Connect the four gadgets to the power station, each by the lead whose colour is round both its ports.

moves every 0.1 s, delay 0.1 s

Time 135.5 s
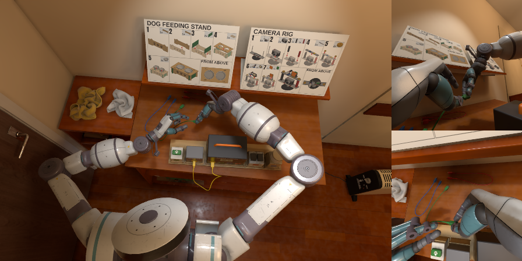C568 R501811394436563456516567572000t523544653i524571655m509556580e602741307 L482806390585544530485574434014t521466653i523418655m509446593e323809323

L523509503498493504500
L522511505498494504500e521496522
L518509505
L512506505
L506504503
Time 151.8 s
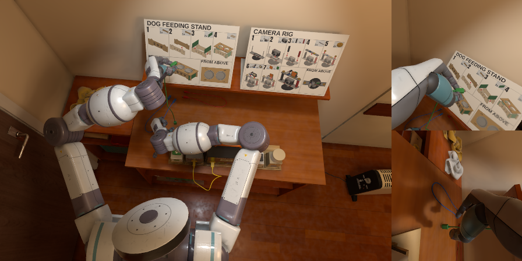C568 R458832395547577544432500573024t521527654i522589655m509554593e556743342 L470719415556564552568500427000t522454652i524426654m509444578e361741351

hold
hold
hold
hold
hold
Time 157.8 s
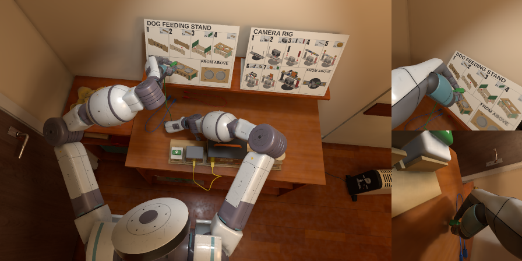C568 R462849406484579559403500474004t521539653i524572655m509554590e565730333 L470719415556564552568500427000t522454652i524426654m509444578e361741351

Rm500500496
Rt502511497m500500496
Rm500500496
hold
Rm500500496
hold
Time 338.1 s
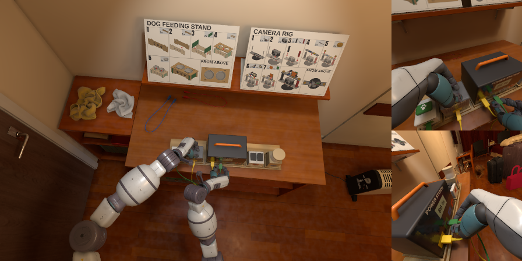C568 R530846334512567573598503481003t522541653i525572655m509556579e519881214 L496825354542590494486500401001t522457653i524425655m509446593e386779251

hold
R501501502 Lt492509501
R501502503
R501502504
R500502504
R500501504
R500501504 Lt492509502
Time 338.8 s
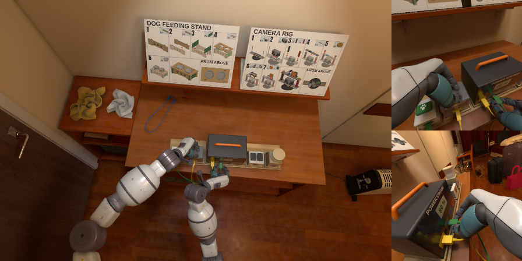C568 R531846335512567573598503481003t522541653i525573655m509556579e519881214 L496825354542590494486500401002t522458653i524425655m509446593e386779251

R500501504
Lt492510502
hold
hold
R500502503500501502500
R500502502500501504500 Lt492511501
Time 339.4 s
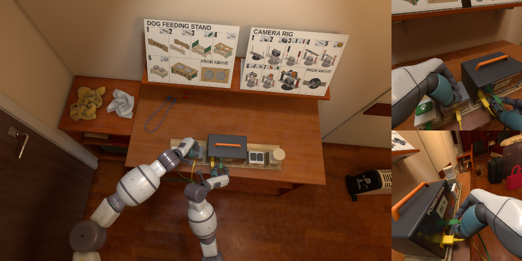C568 R531846336512567573598503480003t521541653i525573655m509556579e519881215 L496825354542590494486500401001t521457653i524425655m509446593e386779251

R500501502500501505500
R501501502500500505500
R501501502500500505500t505526491
R501502503500500505500
hold
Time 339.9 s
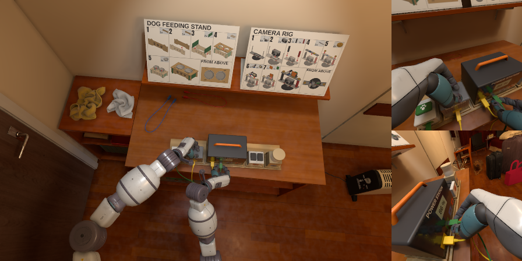C568 R531846336508567573597511479003t521541653i525572655m509556579e516881216 L496825354542590494487500401003t521458653i524425655m509446593e386779251

hold
hold
hold
R500501502500500497500e507500500
R499501501500500495500
R499501501
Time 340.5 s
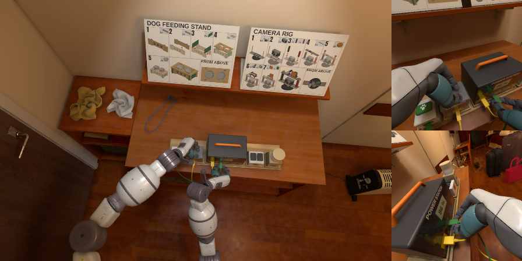C568 R531846336507567574597512479003t521541653i525573655m509556579e515880216 L496825354542590494487500401003t521459653i524425655m509446593e386779251

R499501502500500498500
R500502502
R501503502
R501503502
Lt493509502
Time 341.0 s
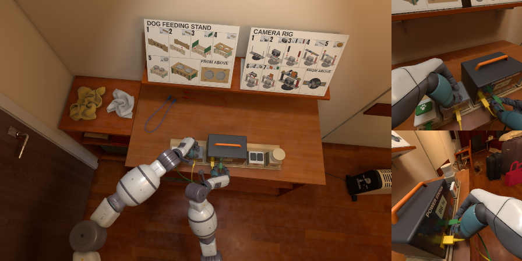C568 R531846335510567574597508479003t522541653i525572655m509556579e517881215 L496825354542590494487500401003t521459653i524425655m509446593e386779251

R499501502
R499500502
R499499502 Lt493509501
R501500502
R501502502t506526491
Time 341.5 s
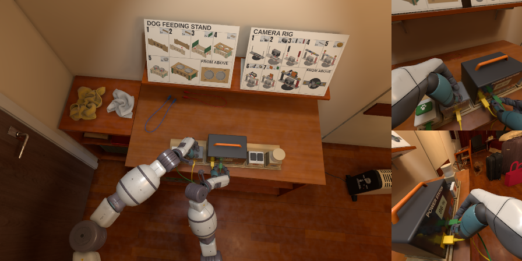C568 R530845335510567574597508479003t522541653i525573655m509556579e517881215 L496825354542590494487500401002t521458654i524425655m509446593e386779251

R502504502
R501503502
R500501503 Lt493510501
hold
R500501504 Lt493511501
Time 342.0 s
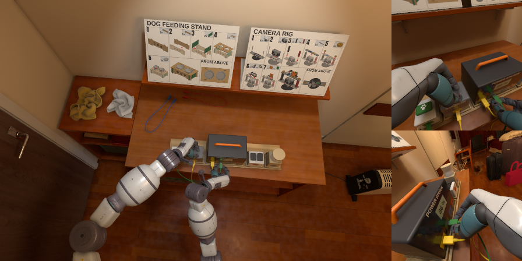C568 R531846335510567574598508479003t522541653i525572655m509556579e517881215 L496825354542590494487500401002t521458653i524425655m509446593e386779251

hold
hold
hold
hold
R500502505499501501500
R499502506
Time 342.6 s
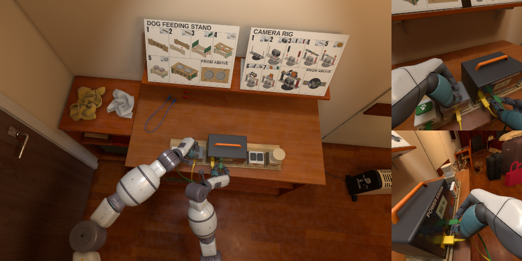C568 R531846336510567574597508479003t522541653i525573655m509556579e517881216 L496825354542590494487500401003t521459653i524425655m509446593e386779251

R499502508500502501500 Lt493509501
R499503508
R500503507500501501500 Lt493508501
R500503506
hold
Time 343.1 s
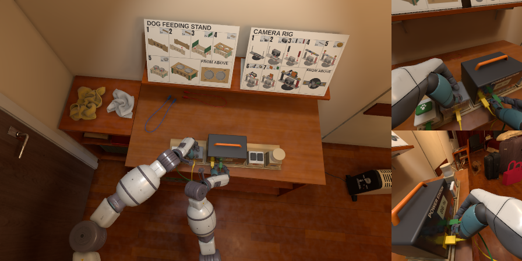C568 R530845336511567573597510477003t521541653i525573655m509556579e515880217 L496825354542590494487500401003t521459653i524426655m509446593e386779251

Lt493507501
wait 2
R500502508500500500500 Lt493507501
R499502510500501501500
R499502511 Lt493507501
R500503511t504526491
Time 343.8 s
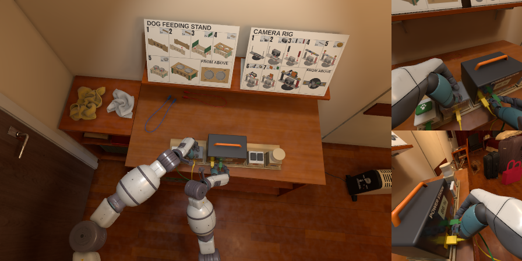C568 R530845337511568573596511476002t519542653i525573655m509556579e514880218 L496825354542590494487500401002t521458653i524425655m509446593e386779251

R500503508500500500500 Lt493507501
hold
R499503505t508525491
L500510501t494508502
hold
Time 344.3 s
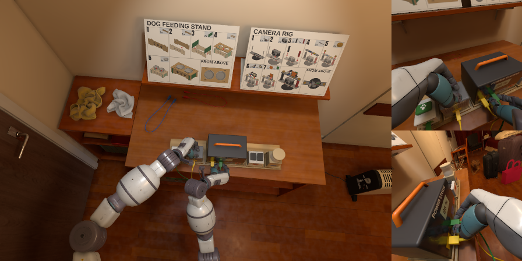C568 R530845339511567573596511475002t517542652i525573655m509556579e513879219 L496825354542590494486500401001t521457653i524425655m509446593e386779251

hold
hold
Lt494509501
Rt509523492i504474490 Lt494510501
R500503504t504511497i501487496
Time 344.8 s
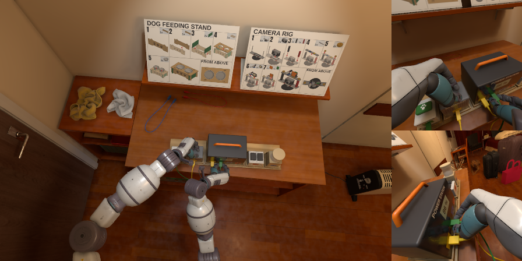C568 R530845339511567573596511475001t518543652i526573655m509556579e513879219 L496825354542590494486500401001t521457653i524425655m509446593e386779251

R500503502500498499500t499500500i499500500
R501502501t499499500 Lt494510502
R501503500499498499500t500499500i500500499 Lt494510502
R501503500499498499500t500499500i500500499
Rt500499500i499501500
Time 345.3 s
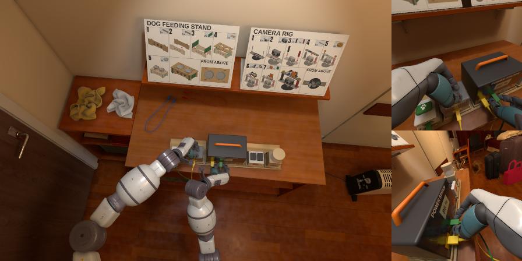C568 R531846338510568573597510477005t517540653i525576655m509556579e514879218 L496825354542590494487500401002t522458653i524425655m509446593e386779251

Rt501495500i499505500m500500501
R500501501t502494500i498506500m500499507 Lt494510501
Rt503495501i499504500m500498509e503499500
Rt503496501i499501500m500499509
Rt503497501m500499505
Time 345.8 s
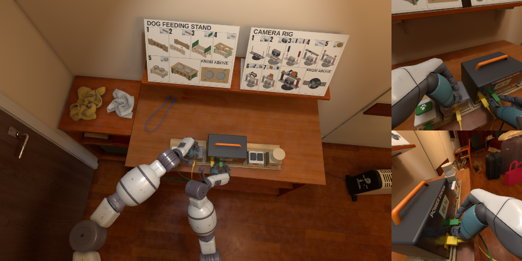C568 R531846338510568573597509478012t520535653i523581655m509554587e516880218 L496825354542590494486500401002t522458653i524425655m509446593e386779251

R499502501500500500500m500500503
Rm500500503 Lt493510502
R500500500t501498500 L500509500
R500496496t500498500m500501502 L500504500
R499492492 L500500500
R498490489t499502500 L500495501
